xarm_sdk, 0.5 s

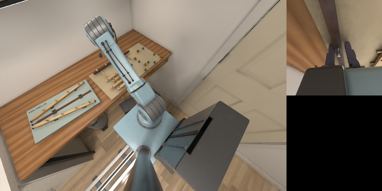R 645 -164 909, 0 0 -100, -100 3 0, 25. Base. Camera -17 140 1546, 30 -32 -90, -72 -69 0
arm.set_servo_cartesian([644.9, -163.7, 909.3, 179.9, -0.1, -91.5])
arm.set_gripper_position(290)
base.move(0.0, 0.0, 0.0)

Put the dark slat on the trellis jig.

arm.set_servo_cartesian([644.8, -163.8, 909.5, 179.9, -0.1, -91.5])
arm.set_gripper_position(0)
base.move(0.0, 0.1, 0.0)
